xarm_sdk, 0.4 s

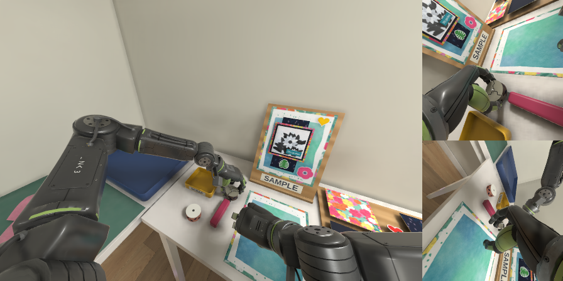R 343 41 75, 49 -3 -87, 7 100 0, 42, tips 15 18 125, 24 75 126, 6 75 125, -10 41 66, -21 39 59. L 483 150 25, 1 0 -100, -65 76 -1, 48, tips 15 -15 124, 24 -78 126, 6 -78 125, -10 -40 61, -21 -39 55. Base. Camera 102 43 495, 76 40 -51, 47 -88 0
right.set_servo_cartesian([342.8, 40.9, 74.9, 179.9, 29.4, 175.8])
right.set_gripper_position(375)
right.move_thumb(15.3, 18.0, 124.5)
right.move_index(23.9, 75.2, 125.5)
right.move_middle(6.2, 75.4, 125.1)
right.move_ring(-10.0, 40.7, 65.7)
right.move_little(-21.2, 39.4, 59.4)
left.set_servo_cartesian([483.1, 149.9, 24.9, -179.3, 0.4, -139.3])
left.set_gripper_position(422)
left.move_thumb(15.1, -15.3, 124.5)
left.move_index(23.6, -78.2, 125.7)
left.move_middle(6.4, -77.5, 125.2)
left.move_ring(-9.6, -39.8, 60.6)
left.move_little(-20.6, -39.5, 54.7)
base.move(0.0, 0.0, 0.0)

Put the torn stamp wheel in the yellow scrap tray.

right.set_servo_cartesian([342.9, 41.0, 74.9, 179.9, 29.4, 175.8])
right.set_gripper_position(379)
right.move_thumb(14.6, 17.7, 124.7)
right.move_index(23.9, 76.0, 125.7)
right.move_middle(6.1, 75.5, 125.1)
right.move_ring(-10.0, 40.6, 65.3)
right.move_little(-20.9, 39.4, 59.3)
left.set_servo_cartesian([482.3, 150.4, 45.7, -179.3, 0.5, -139.3])
left.set_gripper_position(293)
left.move_thumb(16.0, -27.2, 123.2)
left.move_index(22.9, -71.6, 125.1)
left.move_middle(6.4, -72.1, 124.1)
left.move_ring(-9.6, -40.8, 56.8)
left.move_little(-20.7, -39.7, 52.1)
base.move(-0.2, -0.1, 0.0)
